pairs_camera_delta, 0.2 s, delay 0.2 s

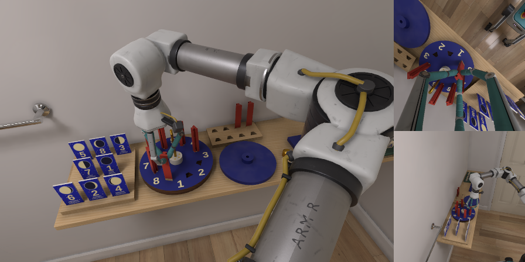R -90 72 658, 8 67 74, -93 32 -19, 9, tips 0 -11 198, 8 5 199, -11 7 199. Base. Camera 592, -7 -77 -64

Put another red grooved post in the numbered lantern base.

position x=+1 y=+5 z=+5 grip=+7 thumb thumb_x=+0 thumb_y=+17 thumb_z=-7 index index_x=-25 index_y=-15 index_z=-13 middle middle_x=+25 middle_y=-14 middle_z=-11
